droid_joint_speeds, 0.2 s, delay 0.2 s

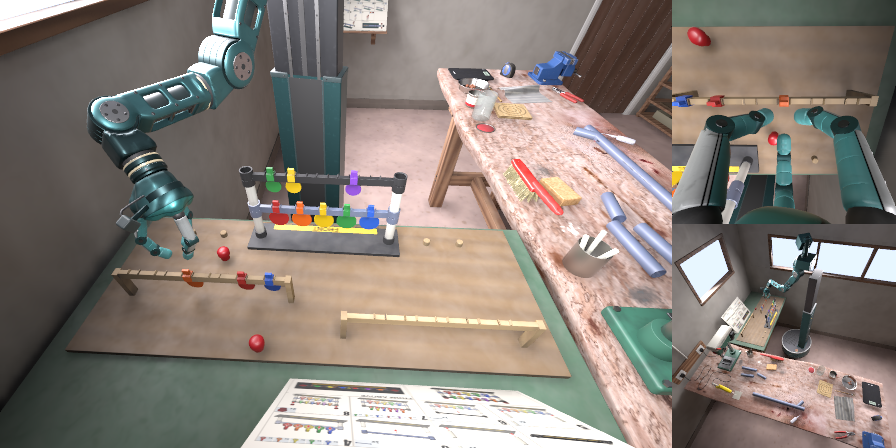R joints 18 29 64 45 -84 88, 580 -66 158, 17 3 -98, -33 -94 -9, 30, tips 0 -23 152, 20 11 152, -21 12 152. Torso joints 829. Base. Camera 888 318 612, -69 -16 -71, -23 97 1

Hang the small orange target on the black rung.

[-0.01, 0.11, -0.60, 0.05, 0.35, -0.30, 0.80, 0.000, 0.000, 0.000, 0.000, 0.000, 0.000, 0.000, 0.000, 0.000, 0.000, 0.000, 0.000, 0.00]
